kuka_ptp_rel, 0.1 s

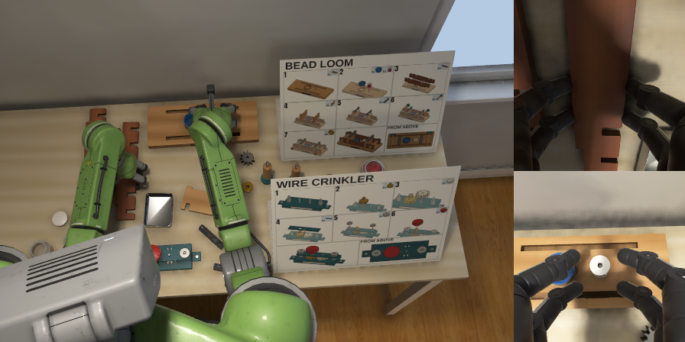R joints -21 17 12 79 18 -85 126, 663 0 103, 59 11 -80, 18 -98 0, 35, tips 19 -25 146, 18 25 147, -18 25 146, -18 -25 147. L joints 2 -17 64 47 37 -114 134, 486 214 14, 0 1 -100, 14 -99 -1, 48, tips 18 31 146, 18 -33 146, -18 -33 146, -18 32 146. Torso joints 748. Base. Camera -25 -194 1469, 37 4 -93, 12 -99 0

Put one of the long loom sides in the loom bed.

R: GRIP(34.7)
L: GRIP(32.1)
L: SET_thumb({thumb_x 0.0, thumb_y 4.2, thumb_z 2.5})
L: SET_index({index_x 0.0, index_y -5.6, index_z 2.6})
L: SET_middle({middle_x 0.0, middle_y -5.5, middle_z 2.5})
L: SET_ring({ring_x 0.0, ring_y 5.6, ring_z 2.8})
